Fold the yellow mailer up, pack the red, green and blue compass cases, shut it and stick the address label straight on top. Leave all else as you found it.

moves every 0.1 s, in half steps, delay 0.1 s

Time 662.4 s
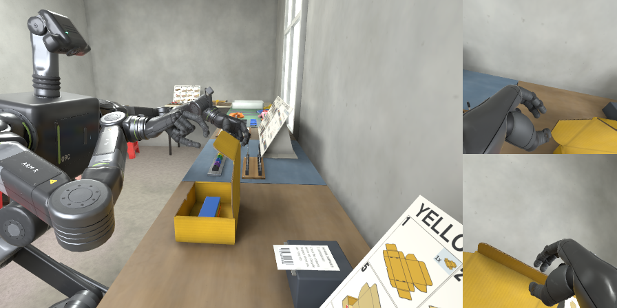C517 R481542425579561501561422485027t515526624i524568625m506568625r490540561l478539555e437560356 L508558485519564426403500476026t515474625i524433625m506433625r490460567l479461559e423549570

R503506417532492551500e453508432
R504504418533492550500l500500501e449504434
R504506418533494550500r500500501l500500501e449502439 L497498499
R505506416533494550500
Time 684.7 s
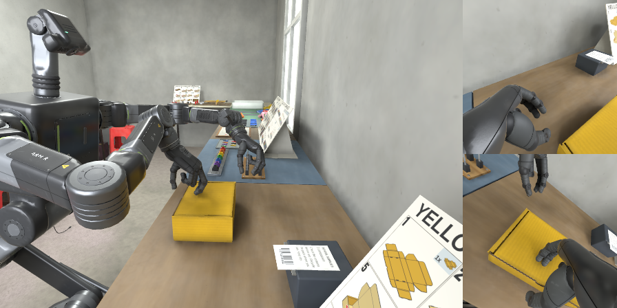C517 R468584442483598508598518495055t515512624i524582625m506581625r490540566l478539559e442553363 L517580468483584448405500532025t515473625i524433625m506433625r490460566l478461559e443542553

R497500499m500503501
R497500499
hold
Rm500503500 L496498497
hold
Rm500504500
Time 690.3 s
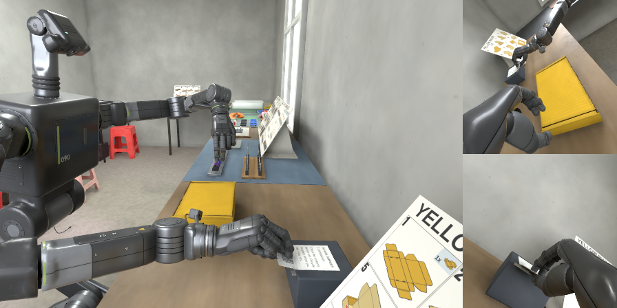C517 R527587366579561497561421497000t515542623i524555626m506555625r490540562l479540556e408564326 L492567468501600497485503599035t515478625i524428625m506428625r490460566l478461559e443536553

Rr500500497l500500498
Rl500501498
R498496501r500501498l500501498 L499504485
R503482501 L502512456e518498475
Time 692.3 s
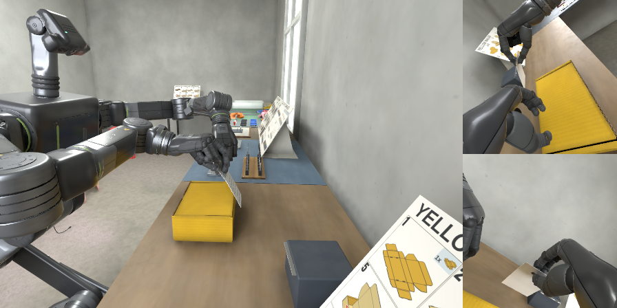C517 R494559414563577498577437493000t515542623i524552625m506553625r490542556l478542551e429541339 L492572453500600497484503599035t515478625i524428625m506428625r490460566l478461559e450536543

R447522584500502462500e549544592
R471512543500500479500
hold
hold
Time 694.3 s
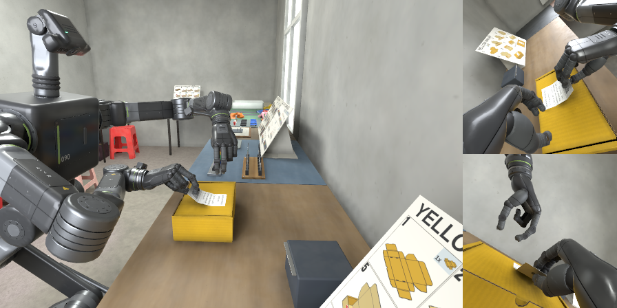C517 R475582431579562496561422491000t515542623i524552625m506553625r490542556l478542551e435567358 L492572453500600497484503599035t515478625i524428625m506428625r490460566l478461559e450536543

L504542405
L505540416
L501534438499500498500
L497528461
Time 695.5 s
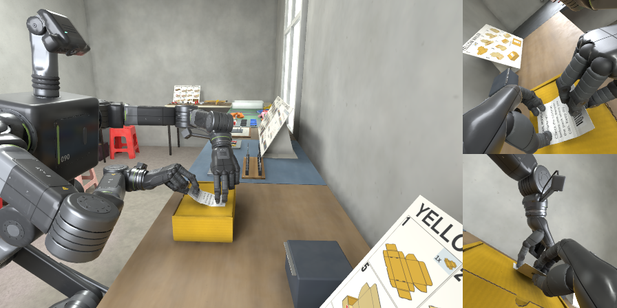C517 R475582431579562496561421491000t515542624i524552625m506553625r490542556l478542551e435567358 L493585430501600497484503599035t515478624i524428625m506428625r490460566l478461559e457542525

Rt500498500i500502500m500502500
Rt500498500i500503500m500503500
Rt500497500i500503500m500503500
Rt500492500i500507500m500506500r500500503l501498502
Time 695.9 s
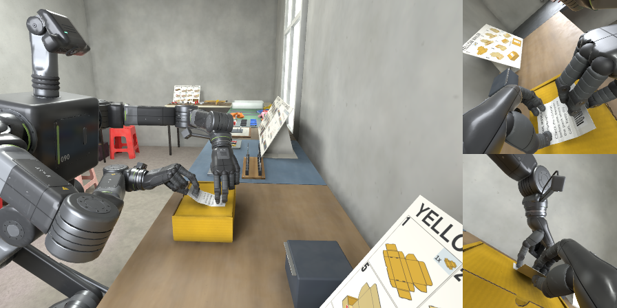C517 R475582431579562496561422491000t515540624i524554625m506555625r490542556l478542551e435567358 L494585430501600497484503599035t515479624i524428625m506428625r490460566l478461559e457542525

Rt500490500m500506500r500499504l501498503
Rt500491500i500505500r500497504l501498504
Rt500493500r500499505l500499505
Rr500500504
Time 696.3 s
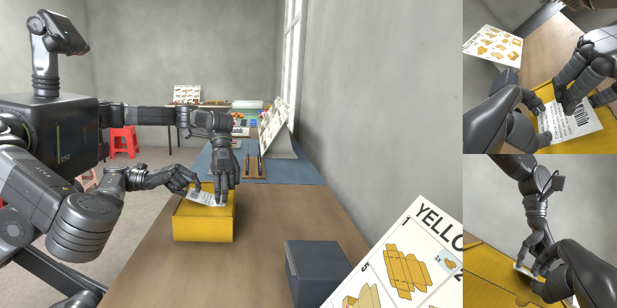C517 R475582431579562496561422491016t515530624i524561625m506562625r490541560l479540554e435567358 L494585430501600497484503599035t515479624i524428625m506428625r490460566l478461559e457542525

Rr500501503l500500503
Rt500499500r500500502
Rt500501500r500500502l500500502
Rt500501501
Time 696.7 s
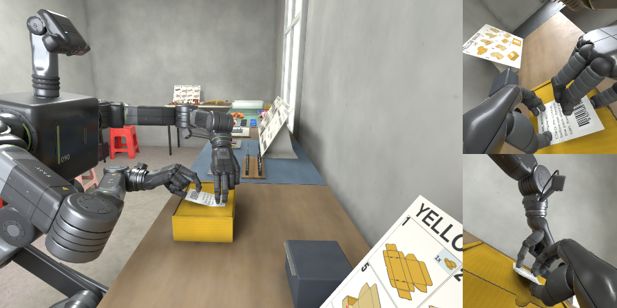C517 R475582431579562496561421491020t515527624i524562625m506562625r490541565l479539558e435567358 L494585430501600497484503599035t515479624i524428625m506428625r490460566l478461559e457542525

R492496502t500502501
R485494501t500503500e496512502
R471492497t500503500e488524499
R460490492e482532496
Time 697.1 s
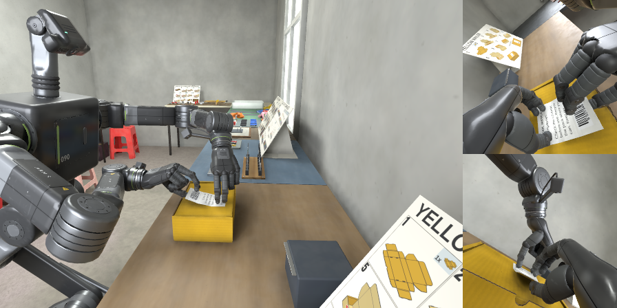C517 R473582432579562496561422491019t515529625i524562625m506562625r490541566l478539560e435567358 L493585430501600497484503599035t515479624i524428625m506428625r490460566l478461559e457542525

R464488471e464536471
R487490437e439532428
R510490409e417518395 L494500501
R531490400e416484388 L484486499
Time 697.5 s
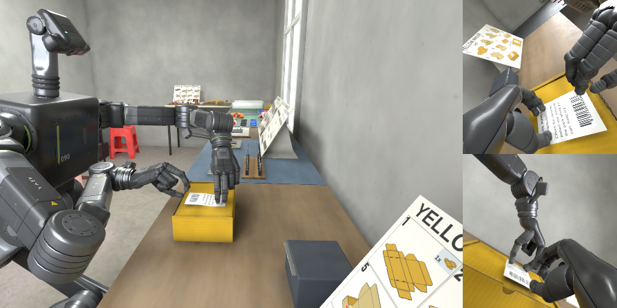C517 R467580425578562496561422491017t515531625i524562625m506562625r490541566l478539560e427574352 L494585430501600497484503599035t515478624i524428625m506428625r490460566l478461559e457542525

R543488398499500498500e423452394 L467482502
R548486402e431436408 L448490505
R549482404e432434418 L449508507
R546478403e430436431 L472516503
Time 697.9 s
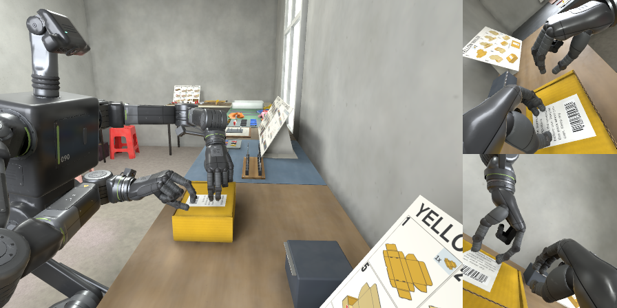C517 R476578403579562495561421491017t515531625i524562625m506562625r490541566l478539560e411567330 L487584431501600497484503599036t515479624i524428625m506428625r490460566l478461559e456540528

R534480423 L492518502
R515488460
L494500501t500499500
L486486503
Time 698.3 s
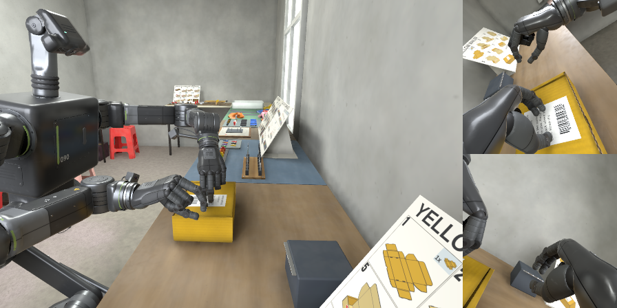C517 R483574388579562496561421491017t515531625i524562625m506562625r490541566l478539560e399557319 L484585431501600497484503599037t515480624i524428625m506428625r490460566l478461559e456541530

L468482503t501499500
L448490505
L448506505
L472516503
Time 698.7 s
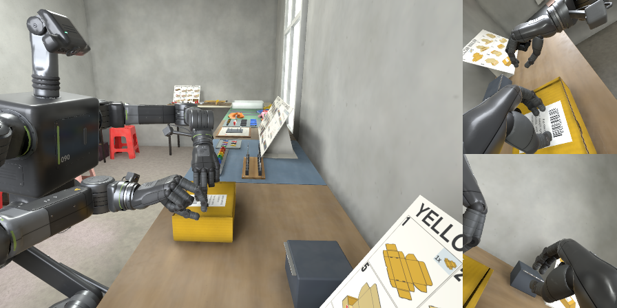C517 R483574388579562495561421491017t515531625i524562625m506562625r490541566l478539560e399557319 L478584431501600497484503599035t515479624i524428625m506428625r490460566l478461559e455540532

L493516499
L500508500
hold
hold
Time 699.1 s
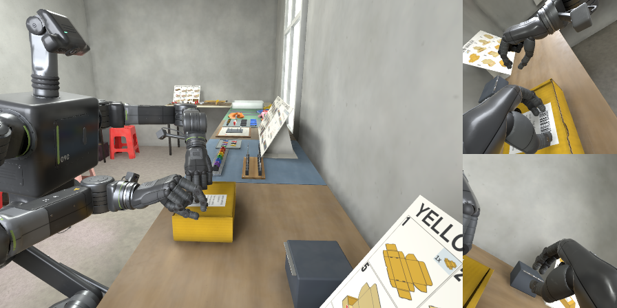C517 R483574388579561495561421491017t515531625i524562625m506562625r490541566l478539560e399557319 L474586431501600497484503599036t515479624i524428625m506428625r490460566l478461559e455541533

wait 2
R499498503
R500498504
hold
R499498503
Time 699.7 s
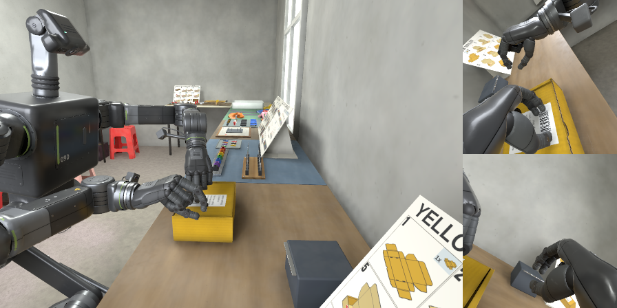C517 R483575388579562495561421491017t515531625i524562625m506562625r490541566l478539560e400557320 L474586431501600497484503599036t515479624i524428625m506428625r490460566l478461559e455541533

Lt500499500
hold
R497498499t500495500i500506500m500506500 L497490504t500505500i500494500m500494500
R498496496t500489500i500511500m500511500 L497466506t500508500i500493500m500493500e498478505
R498492483t500485500i500516500m500515500 L493442526t500507500
R496488462t500488500m500511500 L488432558t500503500
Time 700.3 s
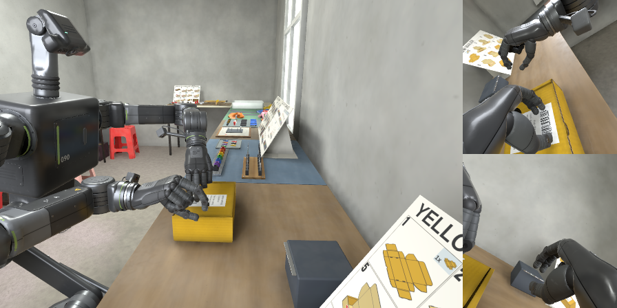C517 R483575388579562495561421491027t515526625i524568625m506568625r490541566l478539560e399557319 L474583432500600497484503599044t515483624i524423625m506423625r490460566l478461559e454539533

R492486443 L482434586
R493482431 L479436602
R495480426m500501500 L477438607
R496482423 L477438610e437480581
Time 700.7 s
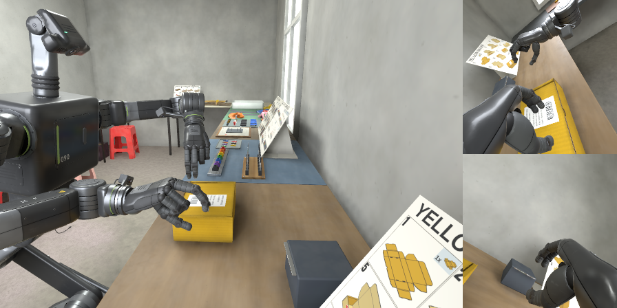C517 R482572377579561495561421491049t515515625i524579625m506579625r490541566l478539560e388551314 L471570447501600496484504599050t515486624i524421625m506421625r490460566l478461559e447534547

R496486441 L481452585e450482556
R498492470 L491474543
hold
L501500502
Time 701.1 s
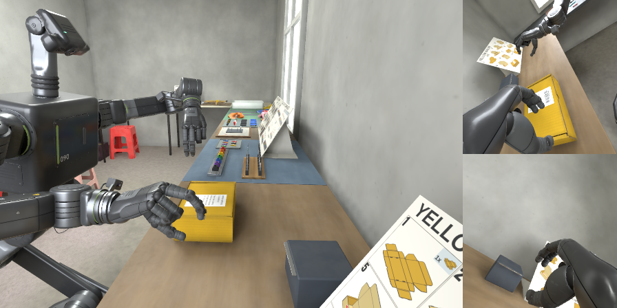C517 R481569365579561495561421491050t515514625i524579625m506579625r490541566l478539560e377545311 L468560464501600496484504599050t515486624i524421625m506421625r490460566l478461559e437531560

hold
hold
hold
hold
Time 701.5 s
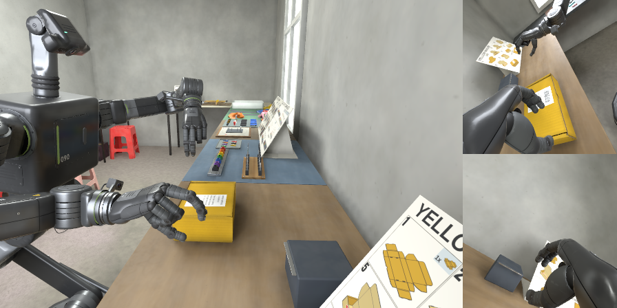C517 R482570365579562495561421491050t515514625i524579625m506579625r490541566l478539560e377545311 L468560464500600496484504599050t515486624i524421625m506421625r490460566l478461559e437531560

hold
hold
hold
hold
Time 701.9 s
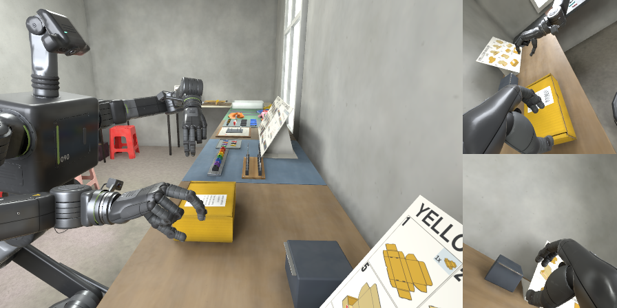C517 R482570365579562495561421491050t515514625i524579625m506579625r490541566l478539560e377545311 L468560464500600497484504599050t515486624i524421625m506421625r490460566l478461559e437531560

hold
hold
hold
hold
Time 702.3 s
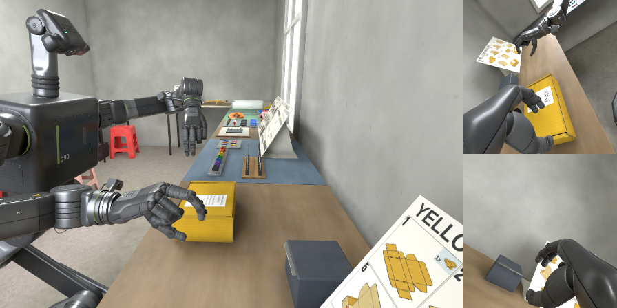C517 R482570365579562495561421491050t515514625i524579625m506579625r490541566l478539560e377545311 L468560464500600497484504599050t515486624i524421625m506421625r490460566l478461559e437531560

done
